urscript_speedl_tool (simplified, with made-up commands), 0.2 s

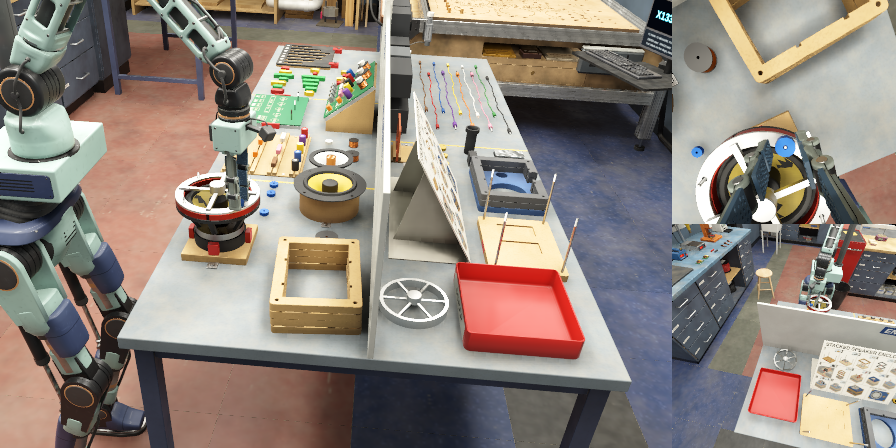R -181 659 1167, 1 100 0, -25 0 -97, 33. Base. Camera 831, 2 53 85, 100 -4 0

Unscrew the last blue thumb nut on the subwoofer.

speedl(in_tool([0.001, -0.002, 0.001, 0.02, 0.00, 2.24]), a=5)
rq_move(194)
set_base([0.000, 0.000, 0.00])
